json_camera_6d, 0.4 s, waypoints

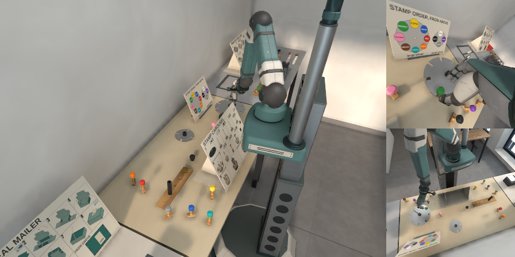R 249 -154 1785, -11 83 54, -2 -55 84, 44, tips 15 17 125, 23 76 125, 7 77 125. Base. Camera 1139, 1 -79 -61
{"arm": {"position": [0.249, -0.154, 1.785], "rotation": [-0.994, -0.081, -0.078, -0.021, -0.549, 0.836], "gripper": 0.044, "thumb": [0.015, 0.017, 0.125], "index": [0.023, 0.076, 0.125], "middle": [0.007, 0.077, 0.125]}, "base": [0.000, 0.000, 0.000]}

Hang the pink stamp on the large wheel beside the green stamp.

{"arm": {"position": [0.218, -0.146, 1.775], "rotation": [-0.673, 0.553, -0.491, -0.643, -0.110, 0.758], "gripper": 0.044, "thumb": [0.015, 0.018, 0.125], "index": [0.023, 0.076, 0.125], "middle": [0.007, 0.077, 0.125]}, "base": [0.000, 0.000, 0.000]}
